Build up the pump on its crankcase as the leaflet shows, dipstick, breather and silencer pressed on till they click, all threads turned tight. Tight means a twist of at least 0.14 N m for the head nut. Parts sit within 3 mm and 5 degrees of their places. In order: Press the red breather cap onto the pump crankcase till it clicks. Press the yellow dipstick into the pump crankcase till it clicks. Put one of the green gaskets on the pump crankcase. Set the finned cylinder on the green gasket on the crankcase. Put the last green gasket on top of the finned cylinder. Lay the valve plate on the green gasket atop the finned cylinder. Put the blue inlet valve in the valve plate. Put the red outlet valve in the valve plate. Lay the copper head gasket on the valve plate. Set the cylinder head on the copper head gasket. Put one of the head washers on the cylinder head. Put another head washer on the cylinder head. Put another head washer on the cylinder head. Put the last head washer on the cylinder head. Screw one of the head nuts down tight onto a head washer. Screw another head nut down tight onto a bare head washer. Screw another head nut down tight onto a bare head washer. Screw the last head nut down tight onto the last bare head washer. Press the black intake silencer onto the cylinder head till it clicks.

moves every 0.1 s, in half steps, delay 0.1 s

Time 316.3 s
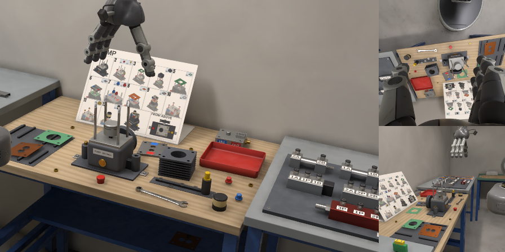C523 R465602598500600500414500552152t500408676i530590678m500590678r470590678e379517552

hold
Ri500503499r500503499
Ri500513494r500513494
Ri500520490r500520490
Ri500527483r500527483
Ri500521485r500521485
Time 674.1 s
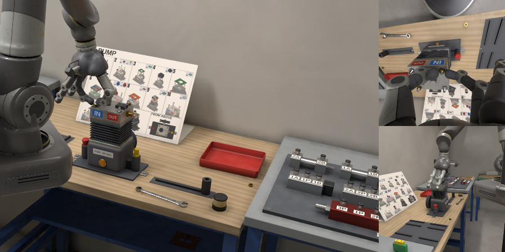C523 R443648634516599505406513532012t500481658i530623659m500517660r470622660e418518554

R500500498485404493500
R500500498483406494500r500505496
R500500498484406496500r500505496
R502500500486404495500r500503497
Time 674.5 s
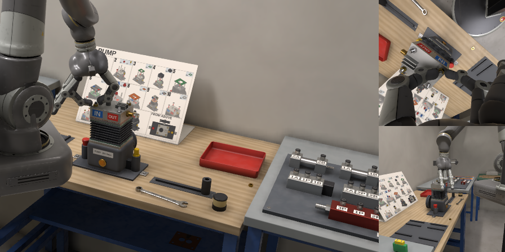C523 R443648634516599505410517460012t500481658i530624657m500517660r470623658e418518554

R502500498487416495500
R500500498492454497500
Rr500503497
R500500500500500500500
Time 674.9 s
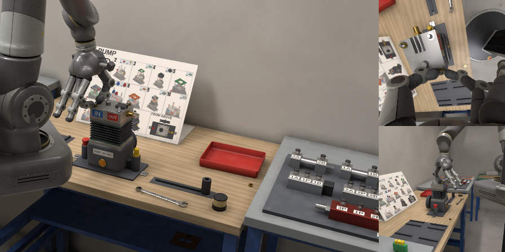C523 R443648633516599505440514421012t500481658i530624657m500517660r470622659e418518554

hold
Rt500505500m500495500r500503498
hold
Rt500499500m500495500
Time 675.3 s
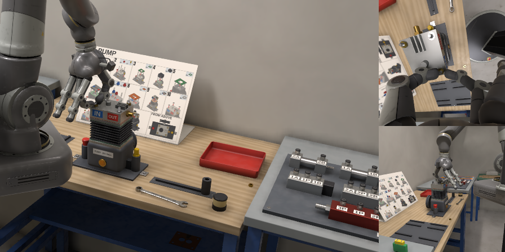C523 R443648634516599505440514422007t500483658i530624657m500513660r470624658e418518554

Rt500499500m500495500
Rt500501499i500500501m500498499
Rt500505498i500496503m500497498r500495504
Rt500506497i500493506m500494496r500493506
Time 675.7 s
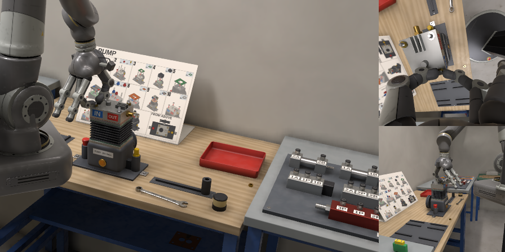C523 R443648633516599505440514422006t500482658i530623658m500512660r470623658e418518554

Ri500492506r500492506
R500500500502512500500t500506497i500492506m500492496r500492506
R500500500508548503500i500492506r500492506
R500500500513580505500i500492505r500492505
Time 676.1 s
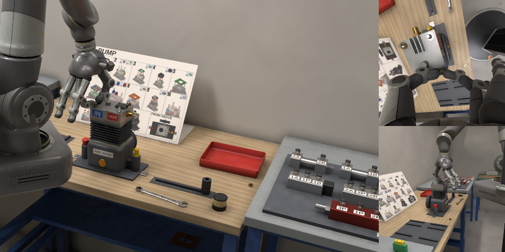C523 R443648633516599505428515433006t500483658i530613666m500512660r470613666e418518554

R500500500514594505500i500492505r500492505
R500500500516596504500i500492505r500492505
R500500500516596504500i500492505r500492505
R502500500517596506500i500492504r500492504
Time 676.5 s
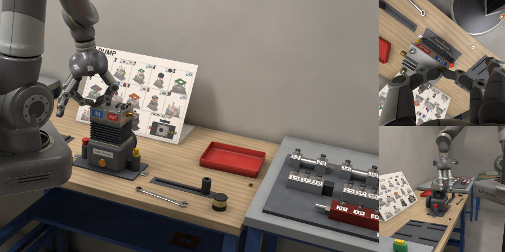C523 R443648634516599505401516499006t500483658i530604672m500512660r470603672e418518554

R502500502515596507500i500491504m500492495r500492504
R502500502514594505500
R502500502516594504500
R502500500516596504500
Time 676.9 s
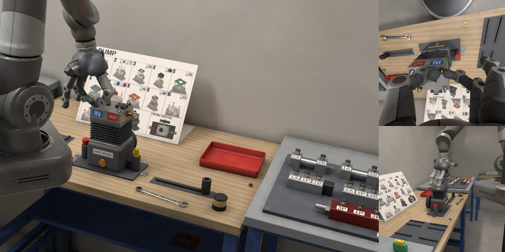C523 R443648634516599505426508567006t500484658i530595675m500513660r470596676e418518554

R502500500517596506500
R502500500517594506500
R502500500517594506500
R502500500514594505500
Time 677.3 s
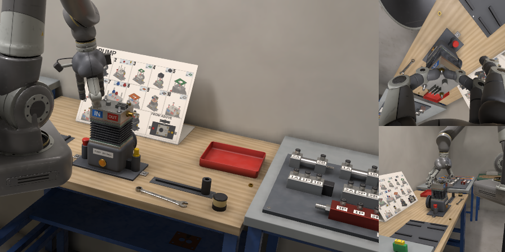C523 R443648634515599506489496599006t500484657i530595676m500513661r470596676e418518554

R502500500514596505500
R502500500517596506500
R504500500514578505500
R502500500506538501500
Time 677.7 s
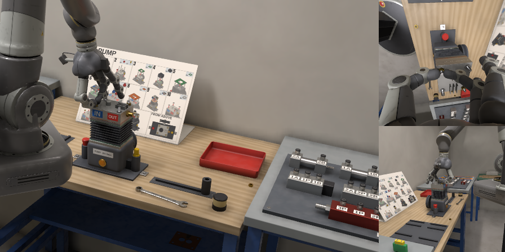C523 R443648634515599506554486583006t500484657i530595676m500513661r470596676e418518554

hold
R502502500500500500500t500504498m500490494r500499500
hold
hold
R502500500500498500500t500502499m500495497
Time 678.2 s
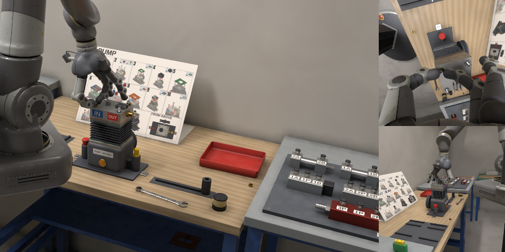C523 R443648634516599506558486580006t500483658i530595676m500513661r470594676e418518554

R502500500498490500500t500501500m500499500
R500502500494456497500t500499500m500502500
R500502500487424495500t500497500m500503500
R498500500486408495500t500496500m500505500
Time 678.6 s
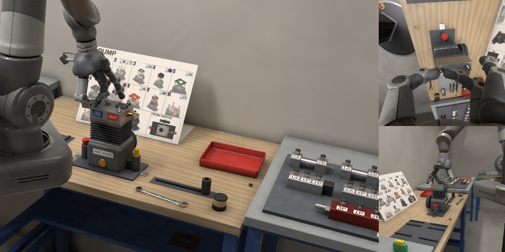C523 R443648634516599506530490595009t500482658i530595676m500515661r470595676e418518554

R498500500486404495500t500495500i500507497m500506500r500507497
R500500498483404494500t500497500i500518490m500504500r500515492
R500500500483402494500i500520489r500517491
R498500500484402496500i500519488r500516490
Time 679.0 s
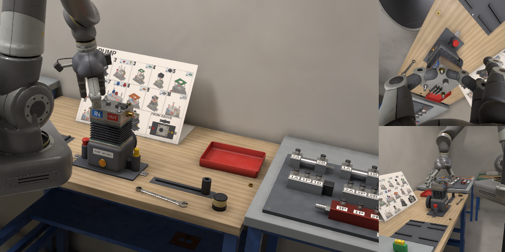C523 R443648634516599506457502590018t500479658i530611668m500520661r470608669e418518554

R498500498484404496500i500512491r500514490
R500500498485404493500i500507494r500511491
R500500500485402493500i500504496
R500500500484408497500r500504497
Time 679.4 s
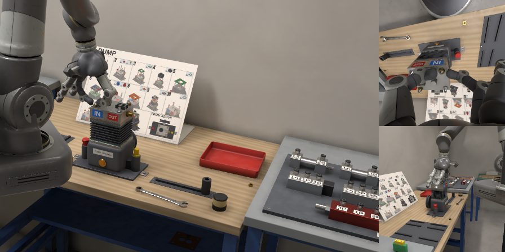C523 R443649634516599506408513537018t500478658i530623658m500520661r470622659e418518554

R502502500487440509500r500502498
R504504500488478523500i500501499
R504506502492498523500
R502506502495502514500
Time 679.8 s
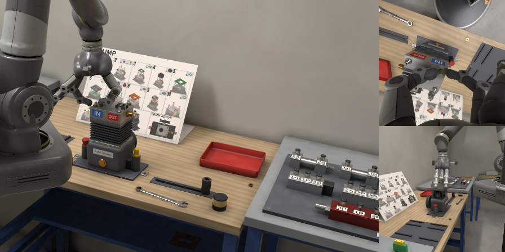C523 R443649634503600500401503510018t500478658i530624657m500520661r470620661e423519558

R500504500499500506500r500503497
R500504498r500503497
Rr500503497
Rr500506494
hold
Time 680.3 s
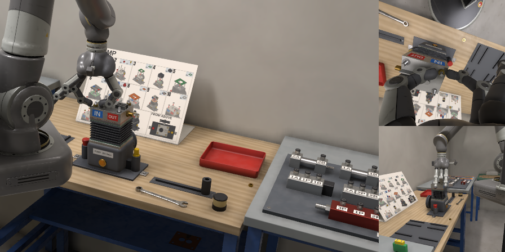C523 R443650634500600500400500510018t500478658i530624657m500519660r470619662e424519559

hold
Rt500505500m500495500
hold
Rm500495500
Rt500503500m500495500
Rt500501499i500500501m500495498r500505495
Rt500510494i500496504m500482489r500503498
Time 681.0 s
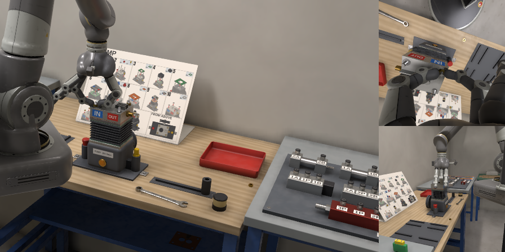C523 R443650634500600500400500510009t500482658i530624657m500514660r470619662e424519559

Rt500518488i500493506m500471479r500499501
Rt500521486i500493506m500468475r500495504
R500502500500512500500t500522485i500492506m500466474r500492506
R500498500500534500500i500492506r500492506
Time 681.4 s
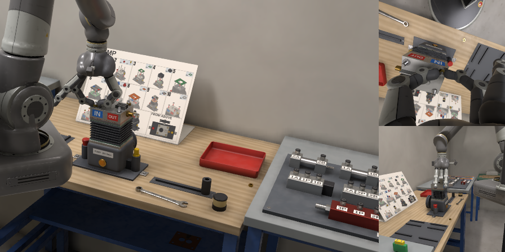C523 R443650634500600500401500513008t500483657i530617664m500514660r470615665e424519559

R500496500500550500500i500492506r500494504
R502494500500554500500t500522485i500492505r500494504
R502492500500554502500i500492505
R502494500500554502500i500494504r500495503
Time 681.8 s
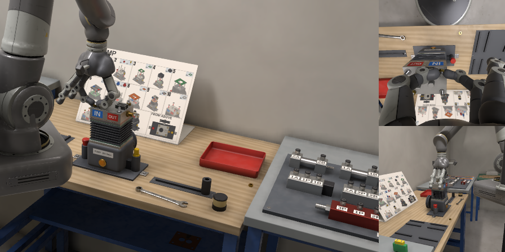C523 R443649634500600499413500550007t500483658i530606671m500514660r470608670e424519559

R502494500500556500500i500494504m500466473
R502494500500556500500
R502494500500554500500i500499500r500497501
R502494500500554500500
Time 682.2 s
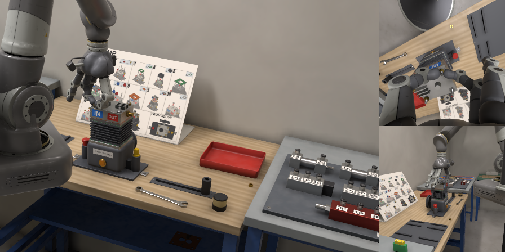C523 R443649634499600499441500581007t500484658i530601674m500514661r470603673e424519559

R502494502502556500500i500501499r500497502
R502496500502556500500i500497501r500495502
R502496500500556500500
R502496500500556500500t500524483i500496502m500464471r500498501
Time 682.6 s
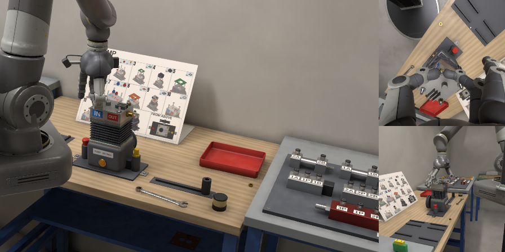C523 R443649634499600500480500598006t500484658i530599675m500513661r470597675e423519559

R502496500500544500500i500496502m500464472r500497501
R500496500500522500500
R500498498500506500500
hold
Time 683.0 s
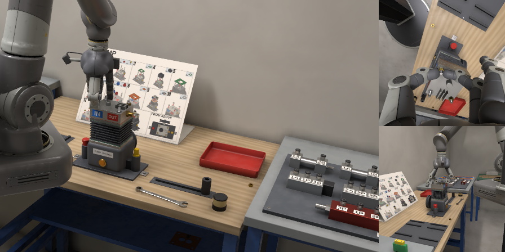C523 R444649634499600500500500600005t500484660i530595676m500512660r470594676e423519559

hold
Rt500515491m500479487
Rt500501499m500497499
Rt500498500m500501500
Rt500497500m500502500
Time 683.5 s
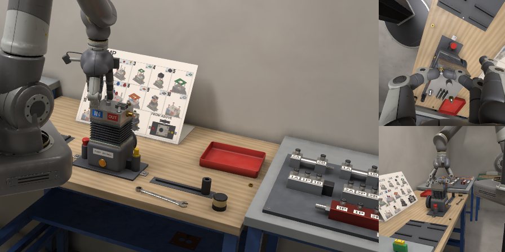C523 R444649634499600500500500600006t500483659i530595676m500513661r470594676e423519559

Rt500495500m500504499
Rt500493500i500507496m500507500r500507497
Rt500495499i500517491m500507500r500518490
Rt500498499i500520488m500504500r500520488
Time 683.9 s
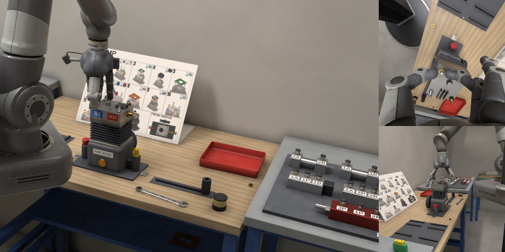C523 R444649634499600500500500600018t500477659i530603673m500519660r470602673e423519559

Rt500500499i500518487r500518488
Ri500511491r500512491
Ri500511491r500509493
hold
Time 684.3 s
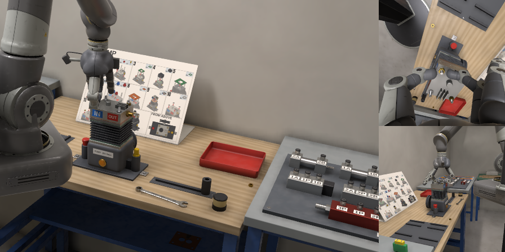C523 R444649634499600500500500600020t500477658i530619662m500520660r470621660e423519559

Ri500505496r500504497
Ri500502498
hold
Rt500501500m500499500
R500500500500498500500
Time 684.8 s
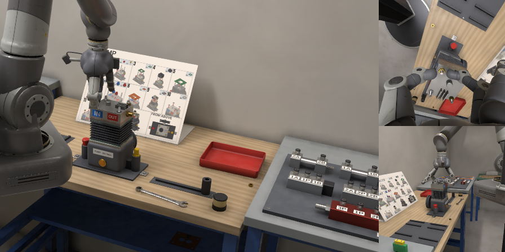C523 R444649634499600500500500600020t500477658i530624657m500520660r470625657e423519559

R500500500500480500500
R500500500500452500500
R500500500500432500500
R500498500500424500500
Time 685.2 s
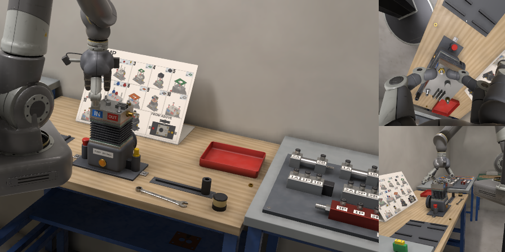C523 R443649634499600500475500597018t500478658i530624657m500519660r470625657e423519559

R500500500500438500500
R500506500500468500500
R500510498
R500508500
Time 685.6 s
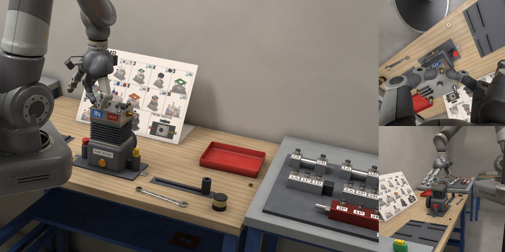C523 R443649634499600500442500582018t500478658i530624657m500519660r470625657e424519559

hold
hold
Rt500504500m500495500
hold
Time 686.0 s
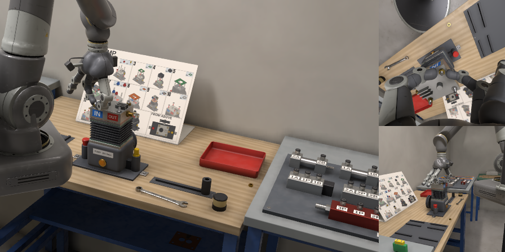C523 R443650634500600500442500582016t500479658i530624657m500518660r470625657e424519559

Rt500504500m500500501
Rt500504500m500503500
Rm500503500
Rt500499500m500499500
Rt500501499i500498502m500494498r500498501
Ri500496503r500497502
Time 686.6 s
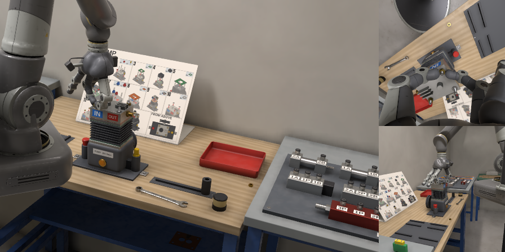C523 R443650634500600500442500582011t500483657i530624657m500517659r470625657e424519559

R500500498500506500500r500497502
R500498498500516500500t500502499i500497502m500496499r500496503
R500496500500522500500t500503499i500497503m500495498r500496503
R500494500500524500500i500496503m500494498r500497503
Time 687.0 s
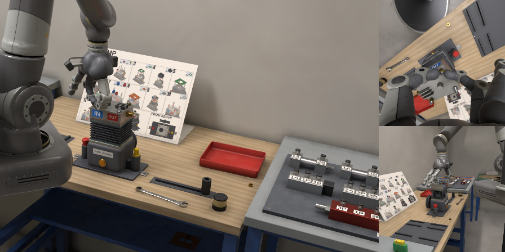C523 R443650634500600499449500586008t500483657i530620661m500515659r470620660e424519559

R500496500500526500500t500504498i500496503m500494497r500497503
R500498498500526500500t500502500i500498501m500496499
R500498500500524500500t500502499m500495498
R502498500500524500500t500503498m500494497
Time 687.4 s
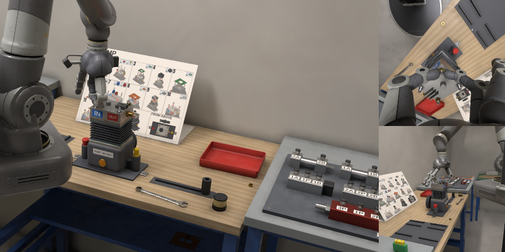C523 R443649634500600499466500594007t500484657i530616664m500514660r470617664e423519559

R502500500500520500500t500504498i500500501m500493497
Rt500505497i500499501m500492496r500499501
R500500498502504500500m500491496
Rt500506497i500501499m500490495r500498501
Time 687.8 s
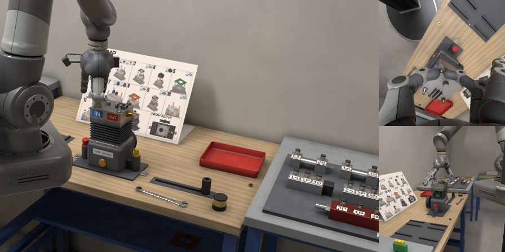C523 R443649634500600500477500597007t500483658i530615665m500514660r470616664e423519559

R500500500500500500500r500499500
Rt500507496m500489494r500499500
Rm500488494r500499501
hold
